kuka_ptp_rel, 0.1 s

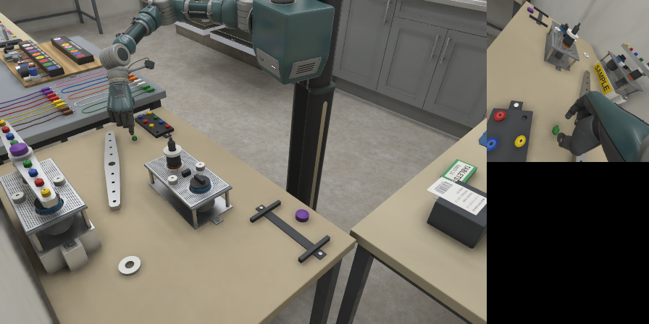R joints 89 51 -102 97 111 -47 -41, 534 -109 851, -1 -1 -100, 25 97 -1, 17, tips 15 25 124, 15 70 125, 6 43 73, -10 40 66, -21 39 60. Torso joints 628. Base. Camera 666 937 1458, -36 -71 -60, -89 46 -1

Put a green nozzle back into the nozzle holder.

PTP_REL {A1 0.24, A2 0.39, A3 0.17, A4 0.54, A5 -0.13, A6 -0.11, A7 0.88}
GRIP(16.4)
